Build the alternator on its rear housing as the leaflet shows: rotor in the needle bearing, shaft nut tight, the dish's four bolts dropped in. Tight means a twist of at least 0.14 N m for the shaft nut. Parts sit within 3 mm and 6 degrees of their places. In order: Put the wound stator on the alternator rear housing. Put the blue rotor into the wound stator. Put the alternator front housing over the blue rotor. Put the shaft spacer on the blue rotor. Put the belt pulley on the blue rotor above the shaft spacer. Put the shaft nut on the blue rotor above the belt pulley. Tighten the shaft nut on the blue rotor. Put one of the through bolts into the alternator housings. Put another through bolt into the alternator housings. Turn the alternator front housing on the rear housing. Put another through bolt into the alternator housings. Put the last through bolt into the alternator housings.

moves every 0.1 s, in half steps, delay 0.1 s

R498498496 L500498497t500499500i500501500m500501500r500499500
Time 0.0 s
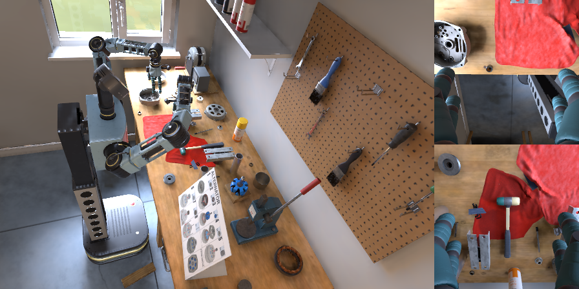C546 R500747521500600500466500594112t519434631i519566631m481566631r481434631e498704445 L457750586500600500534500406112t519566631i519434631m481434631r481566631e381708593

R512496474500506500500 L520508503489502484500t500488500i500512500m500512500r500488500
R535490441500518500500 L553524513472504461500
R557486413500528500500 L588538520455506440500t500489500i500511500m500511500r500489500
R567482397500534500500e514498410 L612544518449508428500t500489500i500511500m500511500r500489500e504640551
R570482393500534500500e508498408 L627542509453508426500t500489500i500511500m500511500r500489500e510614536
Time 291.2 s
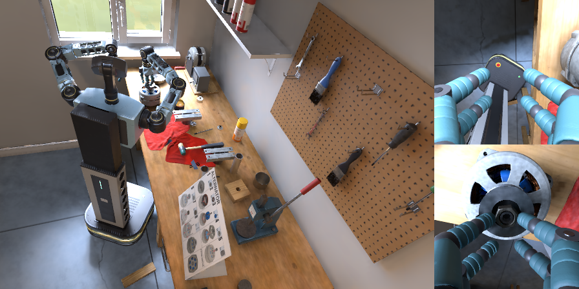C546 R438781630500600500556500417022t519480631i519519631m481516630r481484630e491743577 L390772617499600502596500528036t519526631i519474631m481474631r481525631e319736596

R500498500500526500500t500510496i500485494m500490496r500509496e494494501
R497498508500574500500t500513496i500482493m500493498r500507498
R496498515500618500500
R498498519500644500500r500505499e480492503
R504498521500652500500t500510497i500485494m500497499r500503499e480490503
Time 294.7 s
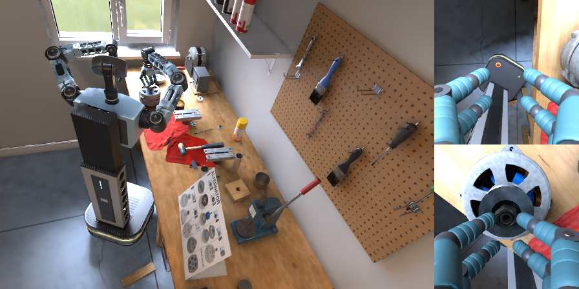C546 R440781628500600500590500457021t519481632i519519631m481515631r481484631e492730572 L390772617499600502596500528036t519526631i519474631m481474631r481525631e319736596

R518500493502404501500t500499499i500501500m500500499r500500499
R524500496502366501500t500496500i500503500m500503500r500497500e520518500
R526498500500352500500t500495500i500504500m500505500r500495500e514518501
R524500506500346500500m500504500r500496500e510518503
R523498510500344500500t500499500e506520505
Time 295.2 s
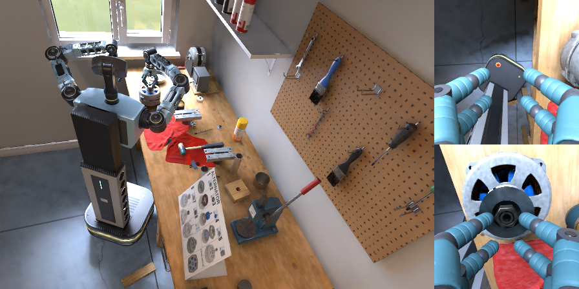C546 R444781628500600500596500529028t519477631i519522632m481517630r481482630e496732572 L390772617499600502596500528036t519526631i519474631m481474631r481525631e319736596

R519500515500344500500m500503500r500498500e499520507
R515500517500344500500m500504501r500497501e494520508
R510500520500344500500e487518510
R504498521502344501500e483516512
R498498522502344501500e480516513
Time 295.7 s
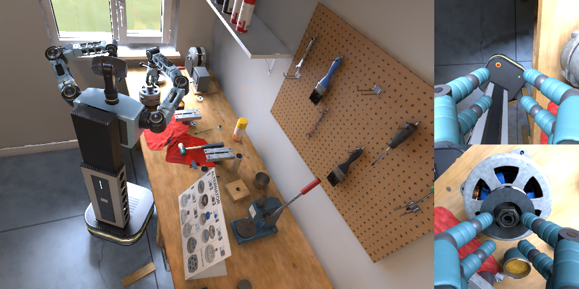C546 R447781632500600499516501599030t519477631i519523631m481521631r481478631e496736573 L390771617499600502596500528036t519526631i519474631m481474631r481525631e319736596

R494500521503344500500m500501500r500499500e476516514
R488500519501344498500e470510512
R486500515501344498500m500501500r500499500e470510512
R481498511500344500500e469506511
R479498507502344501500
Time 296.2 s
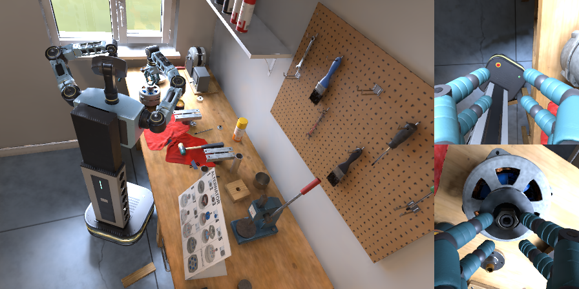C546 R445781636500600500419500559030t519477631i519523631m481523631r481477631e491738576 L390772617499600502596500528036t519526631i519474631m481474631r481525631e319736596

R476500502502344501500
R477500497502344501500
R477498490500344500500e484506505
R481500485501344498500e493506502
R482498481502344501500e500504500
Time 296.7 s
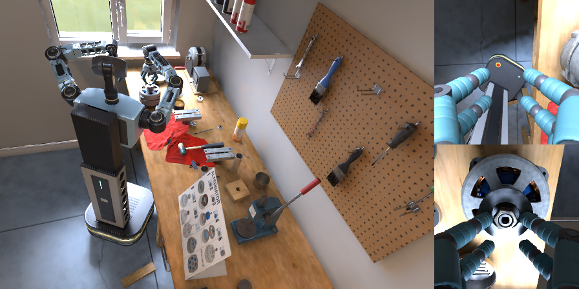C546 R440781637500600499411499454030t519477631i519523631m481523631r481477631e487740578 L390772617499600502596500528036t519526631i519474631m481474631r481525631e319736596

R486500476502344501500e504504501
R491498475502344501500e507504501
R498498473500344500500e515508497
R504498472500344500500e517508498
R505498474500352500500e518508496
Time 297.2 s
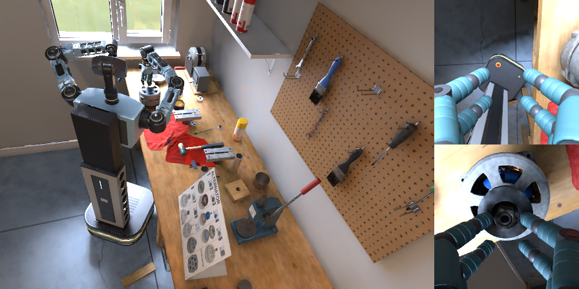C546 R437781632500600500502500400030t519477631i519523631m481523631r481477631e488741577 L390771617499600502596500528036t519526631i519474631m481474631r481525631e319736596

R505500481500394500500
R504500488500442500500
hold
hold
hold
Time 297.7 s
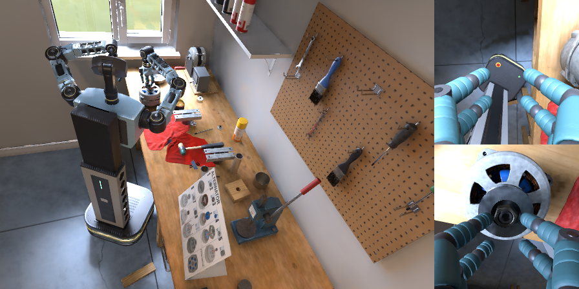C546 R438781630500600500556500417030t519477631i519523631m481523631r481477631e491742577 L390772617499600502596500528036t519526631i519474631m481474631r481525631e319736596

hold
Rt500505500i500494500m500495500r500505500
hold
R503498500t500503500i500498500m500498500r500502500
Rt500505498i500492497m500493498r500507498
Rt500511495i500484493m500486494r500514494
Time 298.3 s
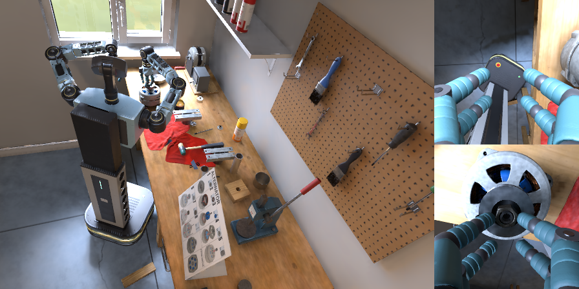C546 R438781630500600500556500417024t519480632i519520632m481519631r481481631e491742577 L390772617499600502596500528036t519526631i519474631m481474631r481525631e319736596

R502500497t500512495i500482492m500484493r500516493
R500498500500526500500t500512496i500481493m500487495r500513495
R497498508500572500500i500482494m500494498r500506498
R496498515500616500500i500484494r500503500
R498498519500642500500t500510497i500486495m500499500r500501500e479492504
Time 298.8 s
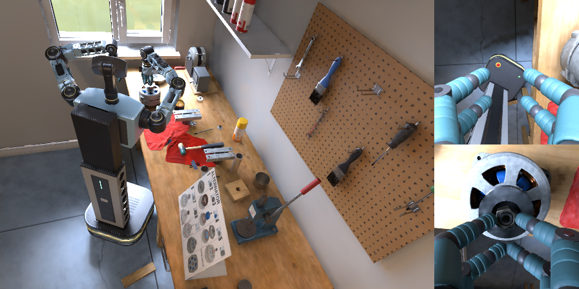C546 R438781631500600499537500407019t519482630i519518631m481507626r481494626e490742577 L390772617499600502596500528036t519526631i519474631m481474631r481525631e319736596

R503498520500652500500t500508498i500487496m500500501r500500501e479486504
R508498519501656498500t500507498i500489496m500502501r500498501
R514498518501656498500t500506498i500491497m500503501r500497501
R518498516501656498500t500505499i500493498m500504502r500495502
R521498512500656500500t500504499i500494498m500505502r500495502e498496499
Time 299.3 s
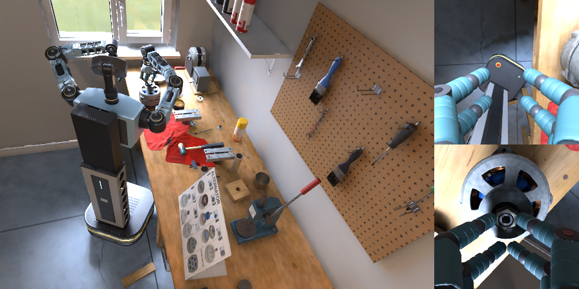C546 R439781636500600500436500423020t518482631i519518631m481509628r481491628e487740578 L390772617499600502596500528036t519526631i519474631m481474631r481525631e319736596

R522498507500656500500t500503499i500495498r500495501e505496496
R526498502500656500500m500504501r500497501e512494494
R525498497500656500500e515494494
R527500491500656500500t500504499i500494498m500500499r500501500e521492493
R524498486500656500500t500506498i500490497m500496498r500504498e522490492
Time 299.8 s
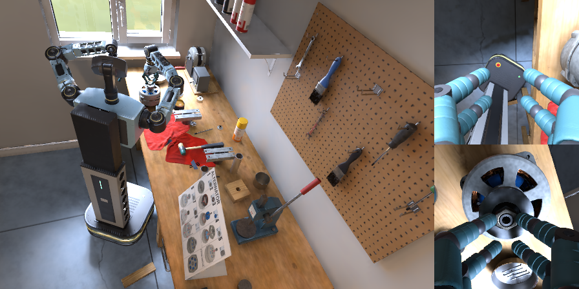C546 R443781637500600500403500523020t518482631i519518631m481514630r481486630e488739577 L390772617499600502596500528036t519526631i519474631m481474631r481525631e319736596

R520498480500656500500t500507498i500489496m500494498r500506498
R517498478500656500500i500488496
R512498474500656500500
R508498473499656502500i499489497m500499500r500501500e520488490
R502498474499656502500t501505499i499491498m500502501r500498501e516484489
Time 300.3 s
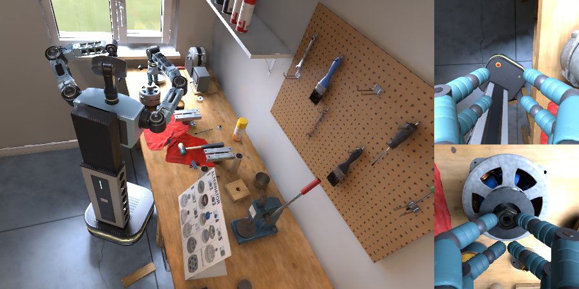C546 R447781634500600500477500597019t518482630i519518631m481508628r481492628e494738575 L390772617499600502596500528036t519526631i519474631m481474631r481525631e319736596

R496498472499656502500t501504499i499493498m500504501r500496501e509480492
R491498473500656500500t500503500i499494498m500505502r500495502
R487498477500656500500t500502500i499495499m500505502r500495502
R482500481500656500500i499496499m500504502r500495502
R481500485499656502500t500502499i499497499m500504501r500496501e487482500
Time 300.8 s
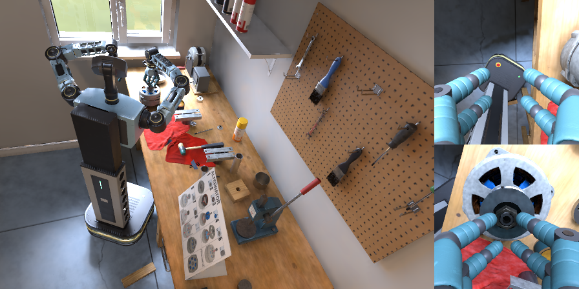C546 R445781629500600500577500564020t519482631i519518631m481513630r481487630e496734573 L390772617499600502596500528036t519526631i519474631m481474631r481525631e319736596

R477500490499656502500i499497499
R477498497500656500500t500501499i499498499m500503500r500498500
R480498500500630500500t500502500i499497499m500501500
R488498499500582500500t500504499i499492498m500496499r500504499
Rt500507498i499488496m500492497r500508497
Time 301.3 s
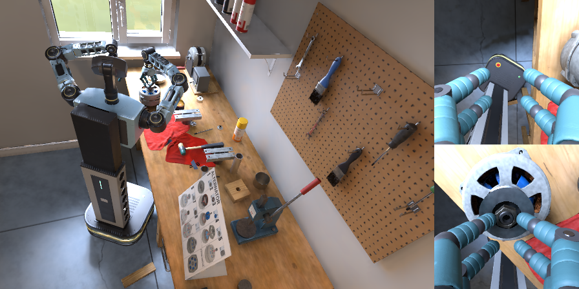C546 R441781628500600500594500467021t518481631i519519631m481517630r481483630e493731572 L390772617499600502596500528036t519526631i519474631m481474631r481525631e319736596

Ri499487495m500492497r500508497
Ri499489496m500495498r500505498
Rt500505498i499491497m500500501r500500501
R502500497500492500500t500504499i499494498m500502501r500498501
R508500496500452500500t500501499i500498499m500501500r500499500e503502500
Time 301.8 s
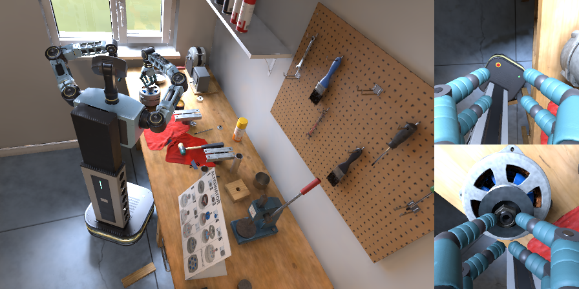C546 R440781628500600500591500458020t518482631i519518631m481510628r481490628e493731573 L390772617499600502596500528036t519526631i519474631m481474631r481525631e319736596

R516500495500404500500t500499500i500501500m500501499r500499499e511508499
R524498496500368500500t500497500i500503500m500503500r500497500e516514499
R526500500500350500500t500495500i500504500m500504500r500496500e517520501
R525500504500346500500m500504500e513520503
R523500510500344500500i500502500e506520505
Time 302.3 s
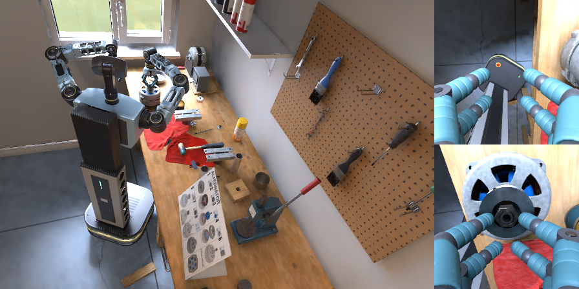C546 R444781628500600500595500530027t518478631i519522631m481513628r481487628e495732572 L390771617499600502596500528036t519526631i519474631m481474631r481525631e319736596

R519500515500344500500t500500501m500503501r500496501e499520507
R515498517500344500500m500505502r500494502e494520508
R510498520502344501500t500501500m500506502r500493502e489518511
R504500521502344501500m500506502r500494502e482514514
R498500522502344501500
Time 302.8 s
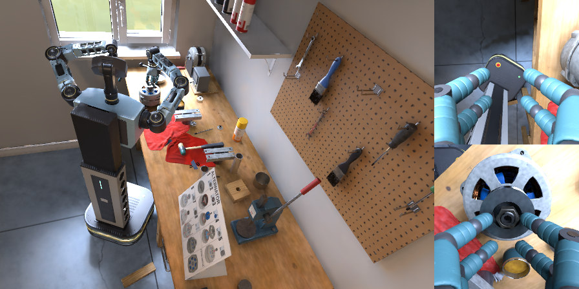C546 R447781632500600500516500599029t518477631i519523631m481519630r481481630e496736573 L390771617499600502596500528036t519526631i519474631m481474631r481525631e319736596

R494500521500344500500m500503501
R488498519500344500500t500499500
R486498515501344498500r500499500e470508512
R481500511503344500500e471504511
R479500507502344501500e474502508
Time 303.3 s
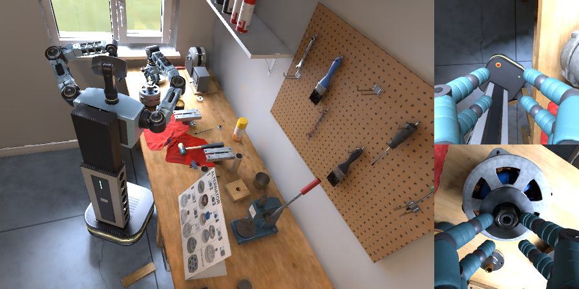C546 R445781637500600499419500558030t518477631i519523631m481522631r481478631e491739576 L390771617499600502596500528036t519526631i519474631m481474631r481525631e319736596

R477500500502344501500
R475498496502344501500
R477498490502344501500
R480498487501344498500e490506503
R482500481500344500500e497506500
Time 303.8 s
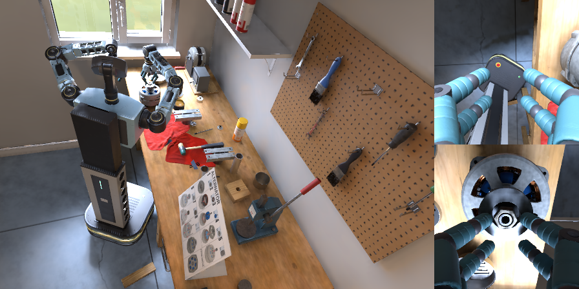C546 R440781637499600500412499453030t518477631i519523631m481522631r481477631e487740577 L390772617499600502596500528036t519526631i519474631m481474631r481525631e319736596

R487500477500344500500e503504500
R492500474500346500500e512508497
R498498473502346501500e518506496
R502498474502344501500e517506498
R505498474500352500500e518508496
